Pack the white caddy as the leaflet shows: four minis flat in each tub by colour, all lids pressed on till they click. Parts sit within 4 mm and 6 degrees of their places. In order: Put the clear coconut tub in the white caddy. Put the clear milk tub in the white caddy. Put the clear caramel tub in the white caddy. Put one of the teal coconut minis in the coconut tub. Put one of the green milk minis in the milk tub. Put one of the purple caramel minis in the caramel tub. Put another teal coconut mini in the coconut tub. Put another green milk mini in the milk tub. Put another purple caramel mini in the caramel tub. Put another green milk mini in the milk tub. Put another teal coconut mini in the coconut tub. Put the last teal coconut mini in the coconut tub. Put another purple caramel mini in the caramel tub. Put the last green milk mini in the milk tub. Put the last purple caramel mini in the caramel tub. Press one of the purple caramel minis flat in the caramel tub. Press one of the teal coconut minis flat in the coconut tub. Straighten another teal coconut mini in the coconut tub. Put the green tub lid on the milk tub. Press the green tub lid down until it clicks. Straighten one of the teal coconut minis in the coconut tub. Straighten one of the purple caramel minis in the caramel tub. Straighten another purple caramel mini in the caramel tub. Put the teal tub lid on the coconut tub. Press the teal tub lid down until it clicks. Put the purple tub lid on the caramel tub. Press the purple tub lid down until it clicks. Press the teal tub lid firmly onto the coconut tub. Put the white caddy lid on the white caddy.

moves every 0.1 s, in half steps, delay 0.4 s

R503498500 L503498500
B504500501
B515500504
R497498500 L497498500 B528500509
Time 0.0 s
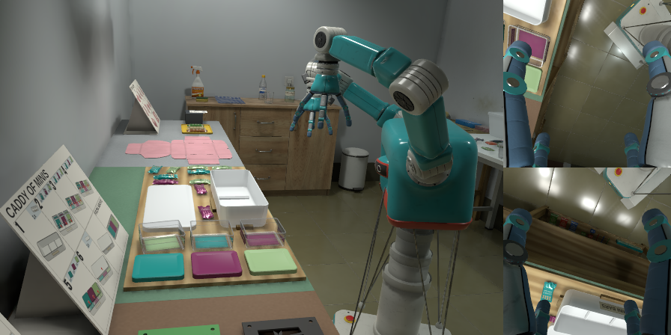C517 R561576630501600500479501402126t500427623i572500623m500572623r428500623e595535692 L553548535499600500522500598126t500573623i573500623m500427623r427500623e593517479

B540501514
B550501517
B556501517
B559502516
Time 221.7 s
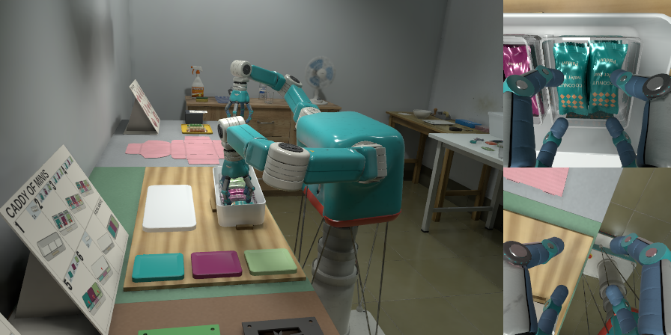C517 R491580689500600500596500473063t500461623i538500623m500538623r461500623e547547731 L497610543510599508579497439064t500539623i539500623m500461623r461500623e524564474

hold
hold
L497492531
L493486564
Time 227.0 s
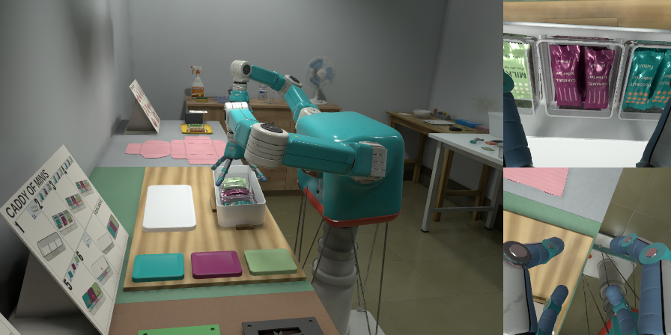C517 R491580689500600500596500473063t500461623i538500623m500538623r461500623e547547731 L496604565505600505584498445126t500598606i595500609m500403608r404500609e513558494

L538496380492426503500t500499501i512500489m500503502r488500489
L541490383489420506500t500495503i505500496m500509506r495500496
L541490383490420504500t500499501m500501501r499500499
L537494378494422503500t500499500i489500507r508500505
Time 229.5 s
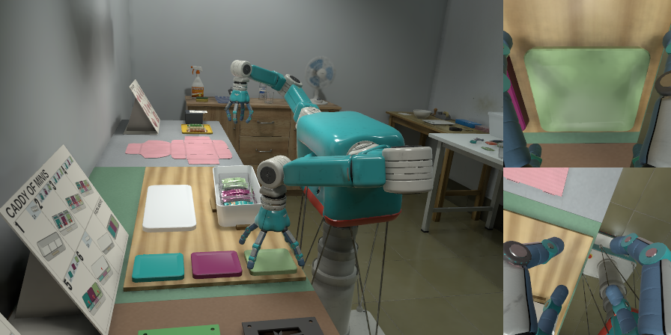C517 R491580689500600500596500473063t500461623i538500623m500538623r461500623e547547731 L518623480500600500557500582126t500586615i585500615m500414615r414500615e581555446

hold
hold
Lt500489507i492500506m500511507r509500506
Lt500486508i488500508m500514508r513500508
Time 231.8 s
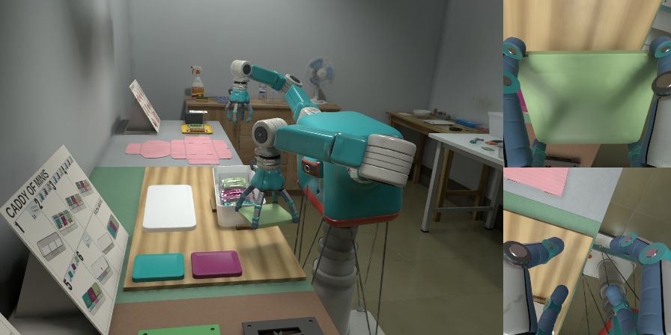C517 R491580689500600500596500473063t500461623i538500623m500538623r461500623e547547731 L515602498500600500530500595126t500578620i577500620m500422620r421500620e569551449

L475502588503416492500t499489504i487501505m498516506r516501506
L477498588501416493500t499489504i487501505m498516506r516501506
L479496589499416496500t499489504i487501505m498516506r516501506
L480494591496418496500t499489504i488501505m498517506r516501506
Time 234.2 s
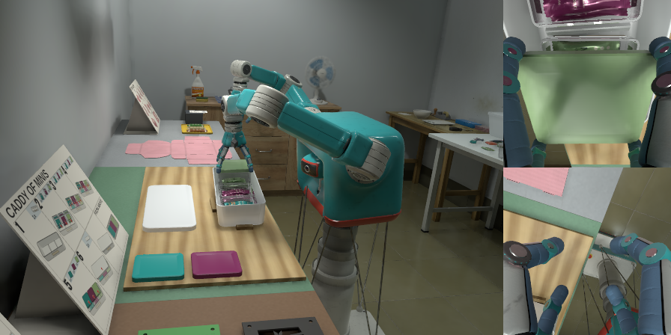C517 R491580689500600500596500473063t500461623i538500623m500538623r461500623e547547731 L492603598506600505434507425126t500577620i577500620m500422620r421500620e514539528

L500502492t499488504i490501504m497517506r515501505
L501504499t499488504i490501504m497517506r515501505
L503512500t499488505i490501504m497517506r515501506
L503520500t499488505i490501504m497517506r515501506
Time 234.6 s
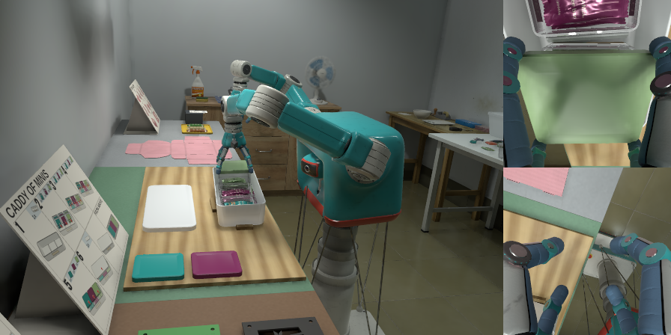C517 R491580689500600500596500473063t500461623i538500623m500538623r461500623e547547731 L492603595506600505434507425126t500578620i577500620m500422620r422500620e514539525

L504526501t499488505i490501504m497517506r515501506
L503530503t499488504i491501504m497516506r516501506
L503524503501502501500t499488504i491501504m497516506r516501506
L503516500t499488504i491501504m497516506r516501506
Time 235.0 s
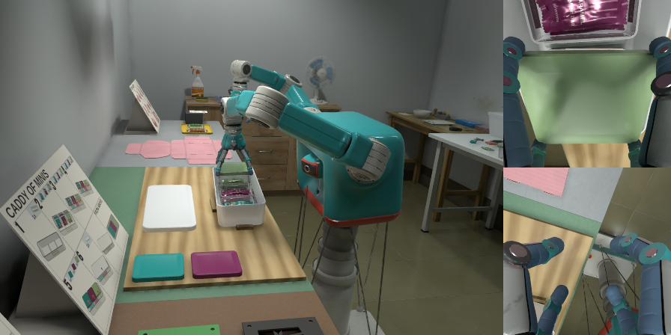C517 R491580689500600500596500473063t500461623i538500623m500538623r461500623e547547731 L492605594506600505434507425126t500577620i577500620m500422620r422500620e514540524

L503506500500500500500t499488504i490501504m497517506r515501505
Lt499488504i490501504m497517506r515501505
Lt499488504i490501504m497516506r515501505
Lt499488505i490501504m497516506r514501505
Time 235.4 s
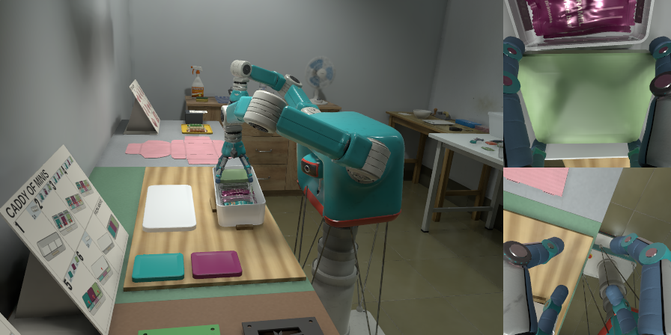C517 R491580689500600500596500473063t500461623i538500623m500538623r461500623e547547731 L492611595505600505434507425126t500577620i578500620m500422620r422500620e512543525

Lt499491504i493501503m498512505r511501504
Lt500497501i498500501m499504502r504500502
Lt500501500i501500500m500499500r499500500
Lt500502499i502500499m500498499r498500499
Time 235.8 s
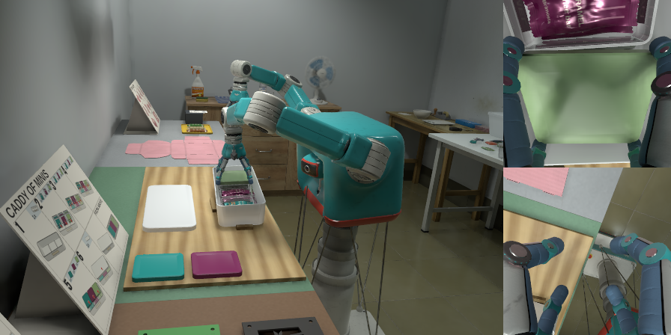C517 R491580689500600500596500473063t500461623i538500623m500538623r461500623e547547731 L492612595505600505434507425126t500578620i578500620m500422620r422500620e512543525

Lt500503498i503500498m500497498r497500498
Lt500502498i503500498m500496497
Lt500502498i503500498r497500498
Lm500495497r496500498
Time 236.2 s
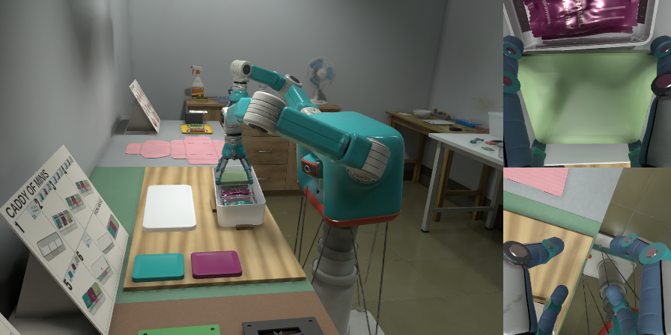C517 R491580689500600500596500473063t500461623i538500623m500538623r461500623e547547731 L492612595505600505434507425126t500579620i579500620m500421620r421500619e512543525

Li501500499m500494496r496500497
Lr495500497
L501496501501500501500m500493496
L501492499510500501500m500493496r495500497
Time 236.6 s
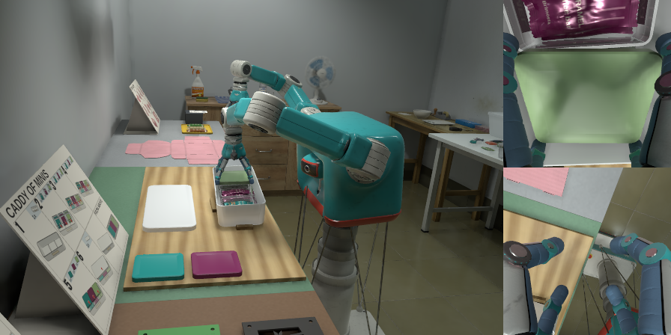C517 R491580689500600500596500473063t500461623i538500623m500538623r461500623e547547731 L492612594506600505434507425126t500582617i582500618m500420619r420500619e512543525

L500486497521500501500m500492495r494500496
L500484494528498503500
L500484494528498503500m500493496
L501486496527500501500
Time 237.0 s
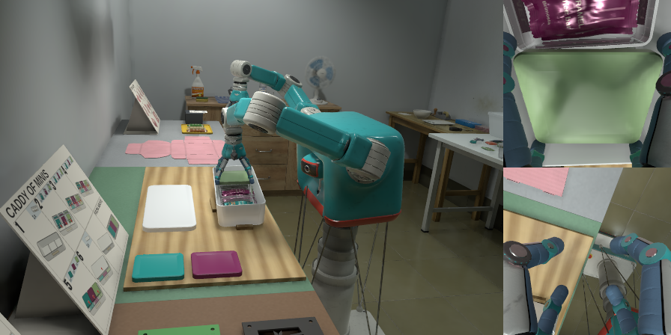C517 R491580689500600500596500473063t500461623i538500623m500538623r461500623e547547731 L492612594505600505434507425126t500582617i583500617m500420618r419500618e512543524

L500488494523500503500m500501501r502500501
L501492496513500501500m500504503r504500503
Lm500505503
hold
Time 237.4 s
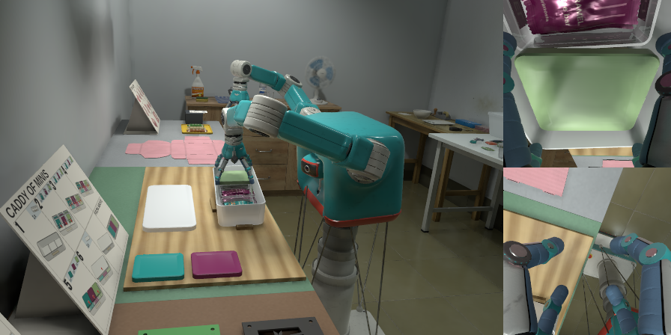C517 R491580689500600500596500473063t500461623i538500623m500538623r461500623e547547731 L492610594504597524435520427126t500582617i583500617m500414615r415500615e512544513

hold
L500502506500498500500t500504498i503500498m500498499r498500499
L500506511500496503500t500505497r497500498
L500506508t500505497
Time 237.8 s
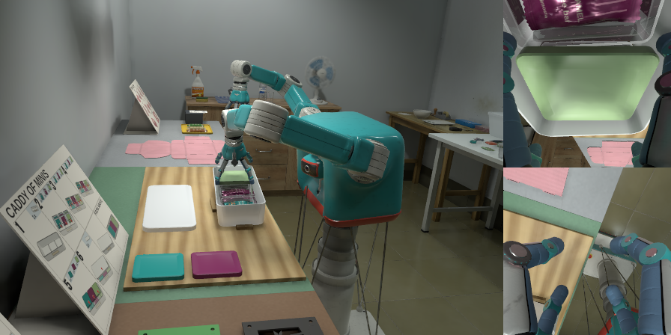C517 R491580689500600500596500473063t500461623i538500623m500538623r461500623e547547731 L492608594503594534435528430126t500582617i583500617m500415616r417500616e513546507

L500504503t500504497
L499502504r499500499
L500500508t500503498
L499498507
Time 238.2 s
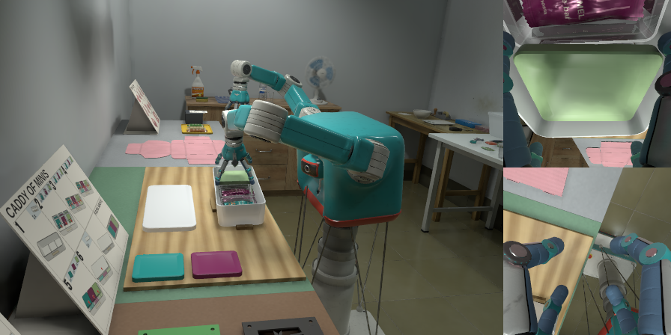C517 R491580689500600500596500473063t500461623i538500623m500538623r461500623e547547731 L492609595502594534436527428126t500584616i585500616m500415616r417500617e513546508

hold
L503498497
L504500493
L504506493t500500501i501500499
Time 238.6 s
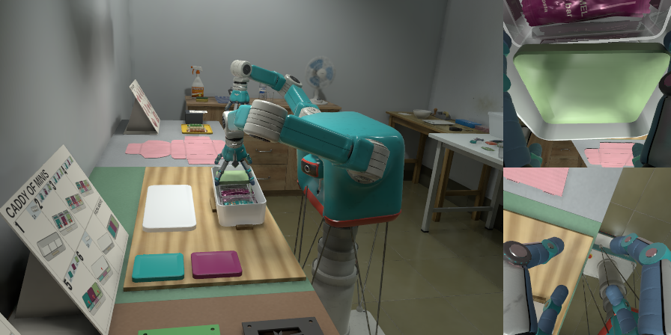C517 R491580689500600500596500473063t500461623i538500623m500538623r461500623e547547731 L492610596501594534436527428126t500587614i586500615m500414616r415500615e512546510

L503510497
L503508500
Lt500499500
L501500504i502500499
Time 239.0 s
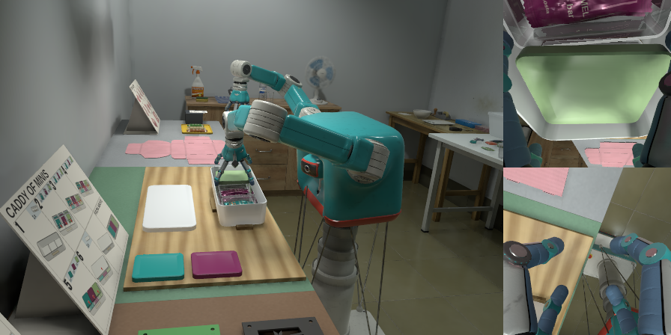C517 R491580689500600500596500473063t500461623i538500623m500538623r461500623e547547731 L492610596501594534436527428126t500587614i585500616m500414616r415500615e512546509

L500498508i503500498
L501494510
L501492510
L501492510
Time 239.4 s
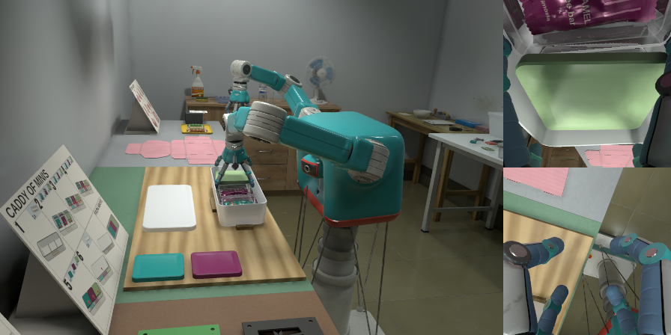C517 R491580689500600500596500473063t500461623i538500623m500538623r461500623e547547731 L492612595502594534435527429126t500587615i584500616m500414616r415500615e512547509

L501492510
L501492507
L501492504i502500499
L503482500
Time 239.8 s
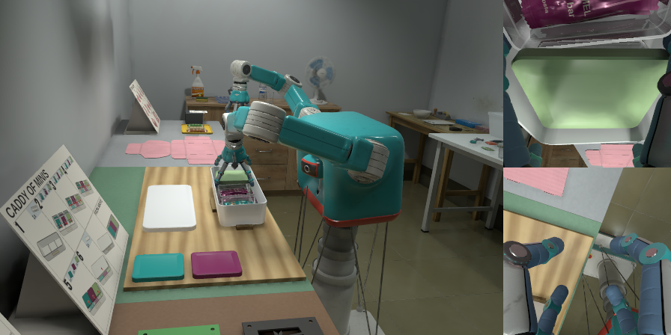C517 R491580689500600500596500473063t500461623i538500623m500538623r461500623e547547731 L492611597502594534435527429126t500586615i585500615m500414616r415500615e512547511

L500470497499498499500
L500464497486500497500
L500466497470502496500
L503478480463504494500i500500501
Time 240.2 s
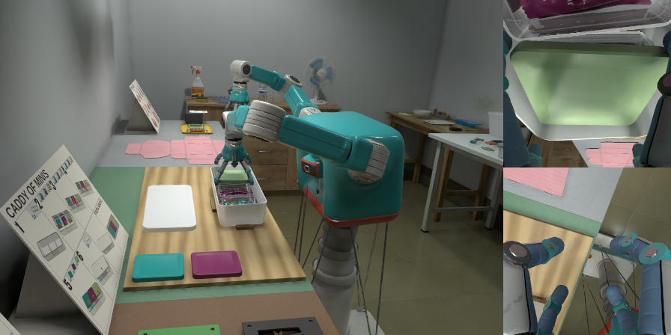C517 R491580689500600500596500473063t500461623i538500623m500538623r461500623e547547731 L491610598502594534435527429126t500586615i585500615m500414616r415500615e512547512

L504490462463504494500i499500501
L503494472475504497500
L503496492
hold
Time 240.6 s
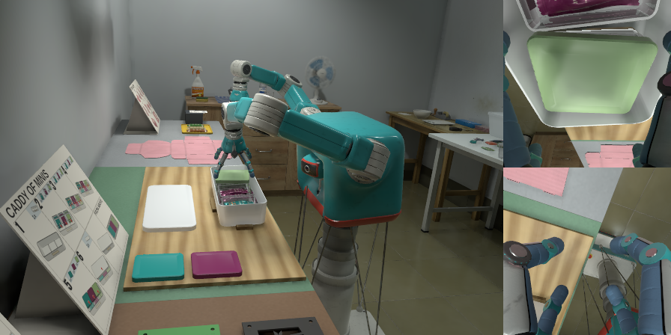C517 R491580689500600500596500473063t500461623i538500623m500538623r461500623e547547731 L491604597503597523435520426126t500586615i587500614m500414616r415500615e513542517

hold
hold
hold
L500500503511492506500t500499501i497500502m500504502
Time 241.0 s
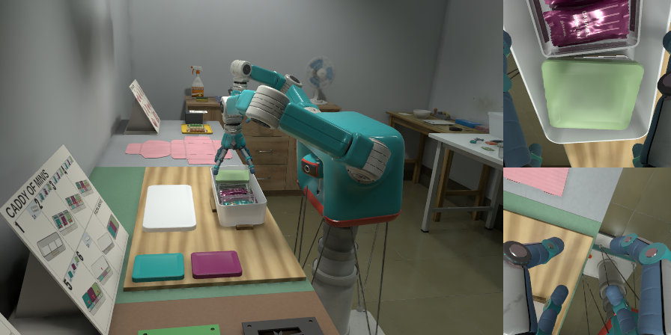C517 R491580689500600500596500473063t500461623i538500623m500538623r461500623e547547731 L492603592506600505434507426126t500586615i586500615m500414615r415500615e514539522

L497504506520484511500t500493504i488500506m500512506r509500505
L497504506524482513500t500497502i496500502m500504502r502500502
L499502507524482513500t500494503i491500504m500509504r507500504
L500502506523482511500t500488506i481500507m500519507r518500507e508492466
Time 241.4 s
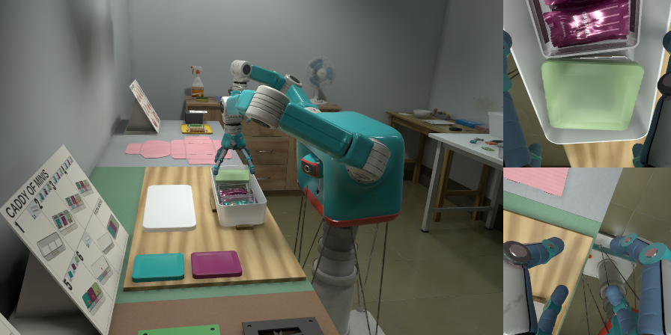C517 R491580689500600500596500473063t500461623i538500623m500538623r461500623e547547731 L492603592505600506434508425126t500586615i586500615m500414616r415500615e514539522

L500504506523484508500t500499501i498500501m500502501r503500502
L501512504514490506500t500503499i507500497m500492497r496500498
L503522503
L503522503
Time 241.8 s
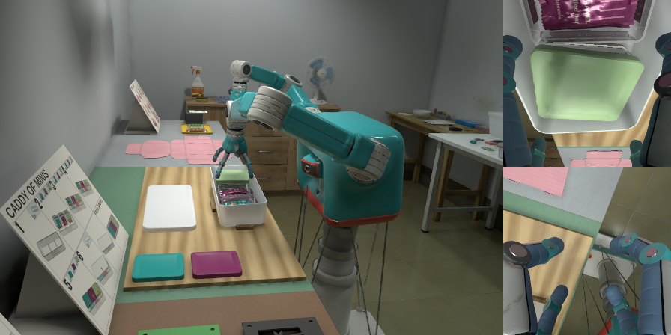C517 R491580689500600500596500473063t500461623i538500623m500538623r461500623e547547731 L491604594494597524444516419126t500581618i578500619m500423620r420500618e515539514

L501516501m500497498
hold
L501500501i502500499
L500498506
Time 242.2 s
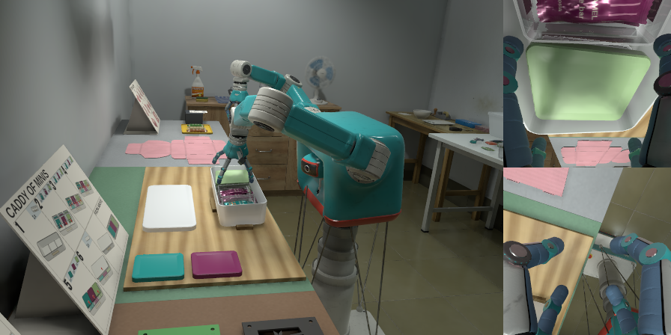C517 R491580689500600500596500473063t500461623i538500623m500538623r461500623e547547731 L491608595489594531448522417126t500581619i580500619m500420619r420500619e515539510

L499498510i503500499
L499496513
L499496513i502500499
L500496508
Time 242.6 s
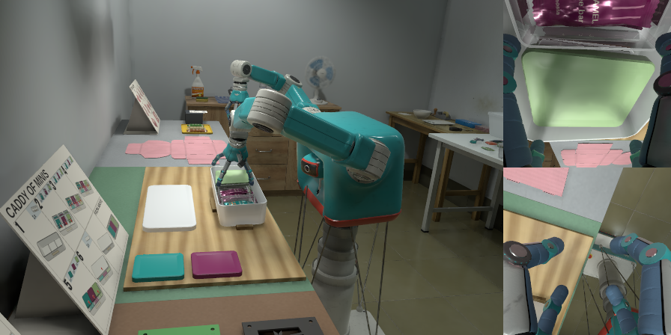C517 R491580689500600500596500473063t500461623i538500623m500538623r461500623e547547731 L490610595489594531448522417126t500582618i580500618m500419618r419500618e515540510

L500496503
L500486497
L501476493499500499500i501500499
L501470496487500493500
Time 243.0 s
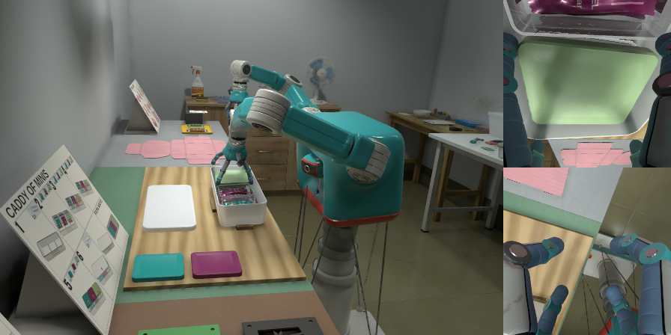C517 R491580689500600500596500473063t500461623i538500623m500538623r461500623e547547731 L490610597490594531448521417126t500582618i582500618m500418618r419500618e514540513

L499472499475504486500i499500500
L500480492466524483500
L504490482465538484500
L504496484479528490500
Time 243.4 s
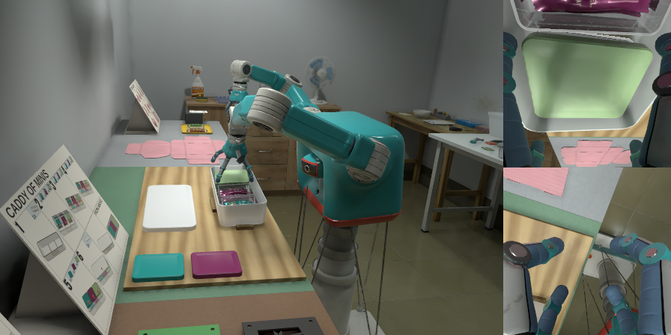C517 R491580689500600500596500473063t500461623i538500623m500538623r461500623e547547731 L490607596491595530448521417126t500582618i583500617m500418618r419500618e515539512

L503498494493510496500
hold
L501498501
L501498501501500501500t500504497i504500497m500496497r495500497
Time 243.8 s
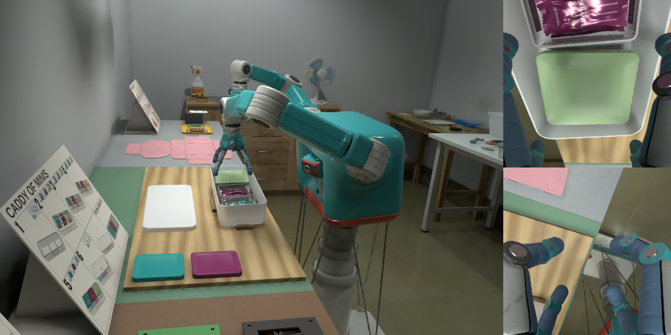C517 R491580689500600500596500473063t500461623i538500623m500538623r461500623e547547731 L490604593504600507435508424126t500582618i582500617m500418618r419500618e514539522

L501500504510498504500
L500504508520494506500
L500508511524492504500i502500499
L500508511524494504500
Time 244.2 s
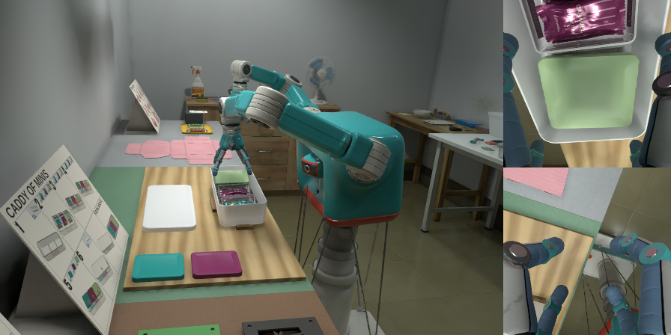C517 R491580689500600500596500473063t500461623i538500623m500538623r461500623e547547731 L490604593505600505434508425126t500582618i582500617m500418618r419500618e514540523

L501508510525494503500
L503508508524494504500
L501512507516496501500
L500516503t500494504
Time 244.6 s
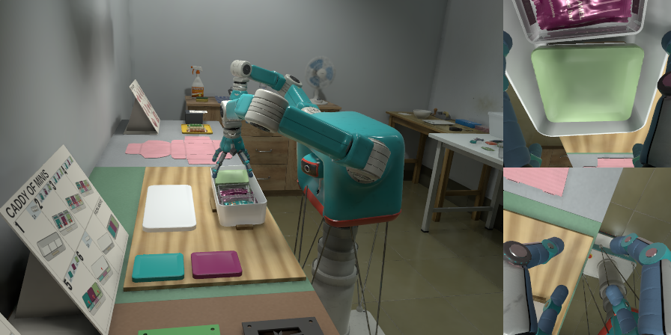C517 R491580689500600500596500473063t500461623i538500623m500538623r461500623e547547731 L490605595502598520437516424126t500585615i586500615m500415615r414500615e513541518

L504520501t500494504i496500502m500504502r505500503
L506524500t500491505i490500505m500510505r511500505
L501518501t500499500i501500500m500499500r499500500
L501518501t500501500r496500498
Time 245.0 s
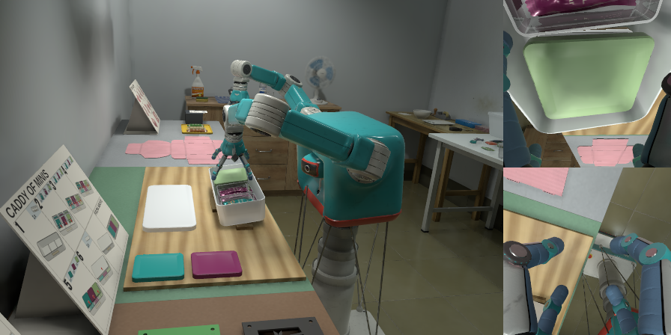C517 R491580689500600500596500473063t500461623i538500623m500538623r461500623e547547731 L490606597497595532438524425126t500592611i585500615m500414615r414500615e513543512

L501510501i506500497r494500497
L503502500
L503500503t500501499
L500496506t500501499
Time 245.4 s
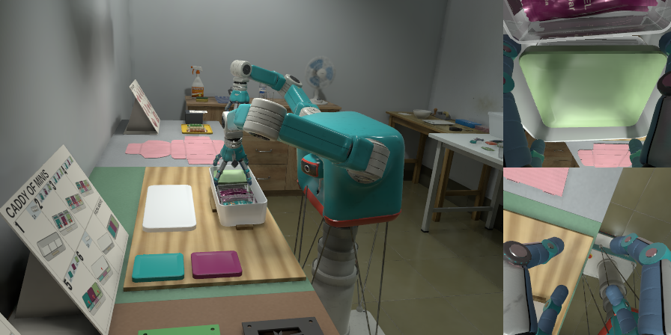C517 R491580689500600500596500473063t500461623i538500623m500538623r461500623e547547731 L490611598499594533439525425126t500584616i581500618m500418617r419500618e512545512

L499494507
L500492508
L500492508
L500494506
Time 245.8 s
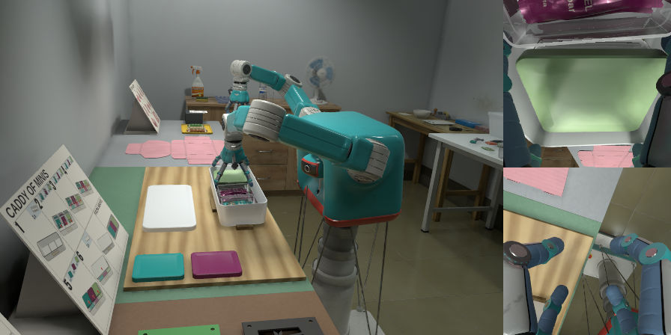C517 R491580689500600500596500473063t500461623i538500623m500538623r461500623e547547731 L490612598499594533439526425126t500585615i585500616m500414615r415500615e512546512

L500494503
L500490503
L500480500
L499470499497500500500i501500499
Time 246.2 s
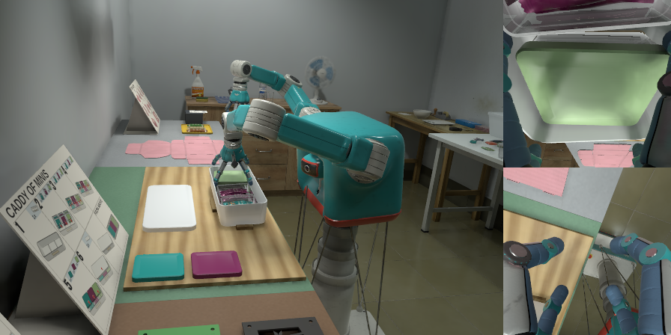C517 R491580689500600500596500473063t500461623i538500623m500538623r461500623e547547731 L490612599499594533439526425126t500586615i585500615m500414615r415500615e512546514

L499466499486502497500
L500468497472504494500
L504478482463508494500
L508490463462512496500
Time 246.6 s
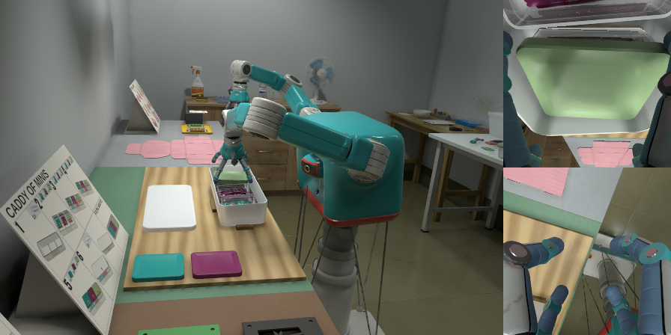C517 R491580689500600500596500473063t500461623i538500623m500538623r461500623e547547731 L490609599499594533439526425126t500586615i585500615m500414615r415500615e512545514

L506496469476510496500
hold
hold
hold
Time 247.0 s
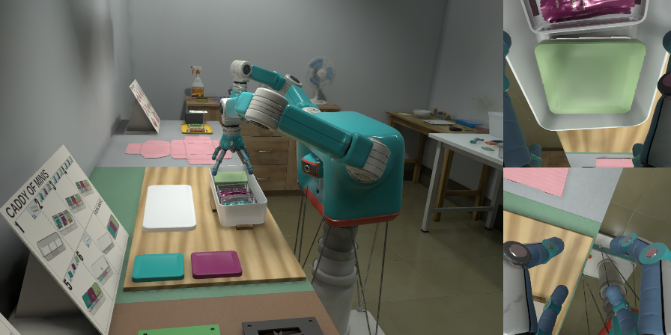C517 R491580689500600500596500473063t500461623i538500623m500538623r461500623e547547731 L490604596503599512436511424126t500586615i586500615m500414615r414500615e513540521

L501498504t500496503i496500503m500506504r505500503
L499500507t500488508i488500508m500514508r513500508
L497502508499498501500t500488508
L499502507t500488505i487500506m500513505r512500505
L499500507500498500500t500490502i486500503m500512502r513500502
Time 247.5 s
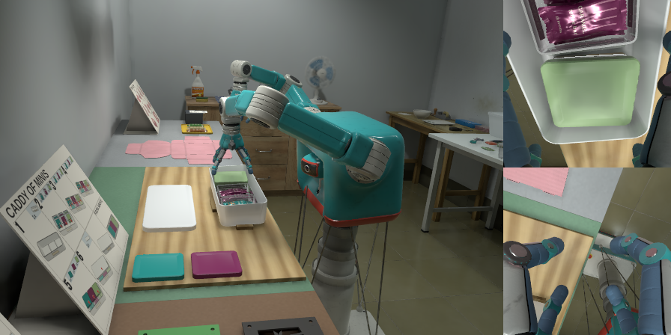C517 R491580689500600500596500473063t500461623i538500623m500538623r461500623e547547731 L490604593505600505434507425126t500586615i586500615m500414615r414500615e514539523

L499500507m500507501
L499502507500498500500i494500500m500505500
L499502507500496500500t500498500i498500500
L499502507i498500500m500503500r501500500
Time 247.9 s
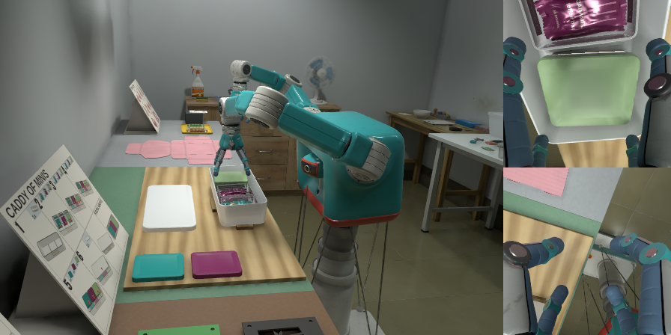C517 R491580689500600500596500473063t500461623i538500623m500538623r461500623e547547731 L490604595504600504435506425126t500574623i575500622m500427622r426500622e514540525

L499502507t500499502i490500502m500511502r510500502
L500508506t500501500i499500500m500500501r499500500
L503516503t500498500i502500500m500498500r498500500
L503520500t500498499
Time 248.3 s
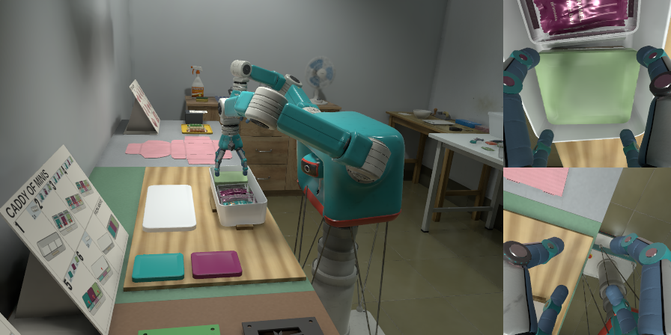C517 R491580689500600500596500473063t500461623i538500623m500538623r461500623e547547731 L489605596505600504436506423118t500567623i565500623m500435623r436500623e513541527

L503520500
L503516500
L501514501
L501516501
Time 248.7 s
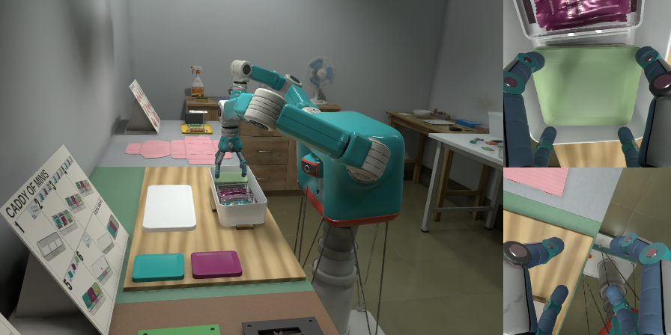C517 R491580689500600500596500473063t500461623i538500623m500538623r461500623e547547731 L489608597505600504436506423114t500566624i561500624m500438624r438500624e513542528

L504522501
Li499500500
L503522500501500499500
hold
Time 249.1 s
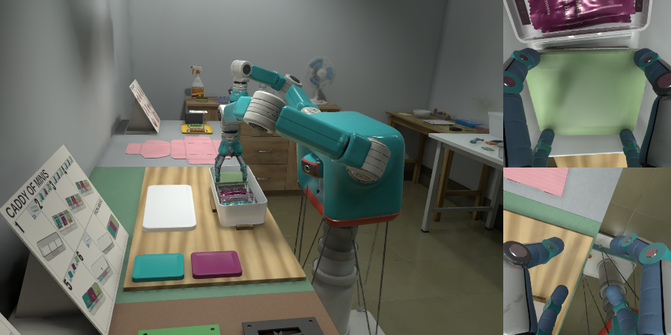C517 R491580689500600500596500473063t500461623i538500623m500538623r461500623e547547731 L489611597504600505437506423115t500564623i565500623m500436623r436500623e512544528

hold
L503506500i498500501
L501492499t500499500
L501490499r499500500
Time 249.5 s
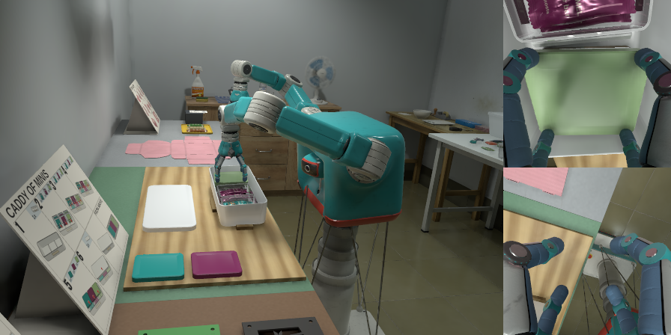C517 R492580689500600500596500473063t500461623i538500623m500538623r461500623e547547731 L489611598504600505437506423116t500565623i565500622m500436623r436500623e512544528

L503492500
L504502501i501500500
L501508501i501500500
L500506500500498500500
L499506501
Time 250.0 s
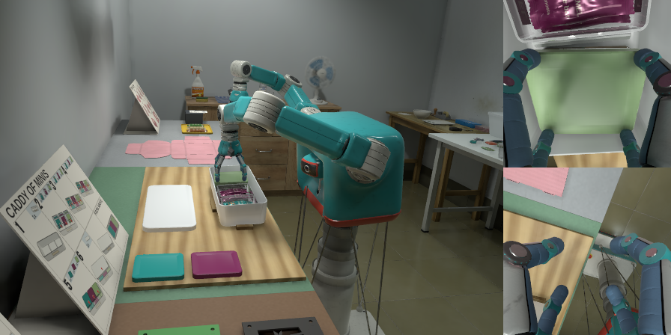C517 R491580689500600500596500473063t500461623i538500623m500538623r461500623e547547731 L489610597505600505437507423115t500564623i564500623m500436623r436500623e512543528

L499504501500496500500t500501500
L499504501
hold
Li498500500
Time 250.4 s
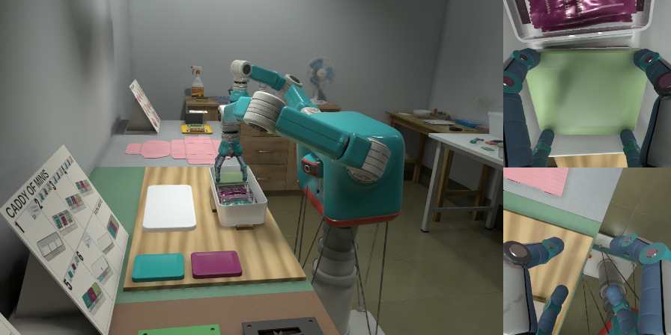C517 R491580689500600500596500473063t500461623i538500623m500538623r461500623e547547731 L489611597505600505437507423115t500564623i564500623m500436623r435500623e512544528

Lr501500500
hold
Lt500501501
Li497500501
hold
L500498500t500501500
L499488499r499500500
L499472499
L501462496i501500500
